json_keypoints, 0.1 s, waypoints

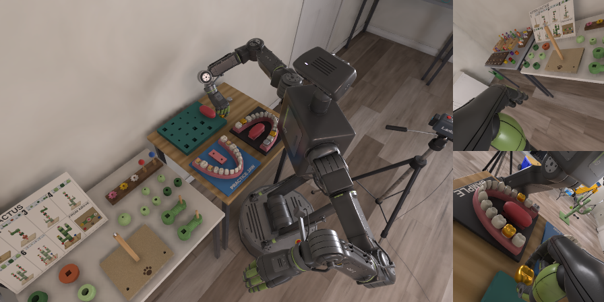R 313 -376 95, 0 1 -100, -62 79 1, 16, tips 15 26 124, 15 68 126, 7 45 62, -10 43 56, -22 42 50. L 334 486 328, 0 0 -100, -100 0 0, 96, tips 15 12 123, 21 -106 124, 4 -106 125, -13 -107 122, -28 -104 102. Base. Camera 487 647 1124, -12 -59 -80, -98 18 1
{"right": {"points": [312.9, -376.2, 215.2, 323.7, -389.7, 95.1, 301.6, -361.4, 95.3], "thumb": [15.2, 25.9, 123.9], "index": [15.3, 68.3, 125.5], "middle": [6.6, 45.1, 62.2], "ring": [-10.1, 42.9, 55.8], "little": [-21.8, 41.6, 50.4]}, "left": {"points": [333.8, 485.7, 447.7, 275.7, 485.7, 327.7, 391.7, 485.7, 327.6], "thumb": [15.0, 12.0, 123.1], "index": [21.1, -105.6, 124.2], "middle": [4.0, -106.2, 125.3], "ring": [-12.6, -106.9, 121.5], "little": [-28.2, -104.4, 102.2]}, "base": [0.0, 0.0, 0.000]}

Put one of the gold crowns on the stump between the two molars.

{"right": {"points": [312.3, -332.2, 216.0, 320.9, -336.5, 95.9, 302.6, -326.3, 96.1], "thumb": [16.1, 36.6, 121.3], "index": [16.6, 57.6, 122.5], "middle": [6.6, 44.3, 62.7], "ring": [-10.4, 42.4, 56.1], "little": [-21.1, 40.8, 51.1]}, "left": {"points": [333.5, 485.5, 447.8, 275.4, 485.4, 327.9, 391.4, 485.4, 327.8]}}
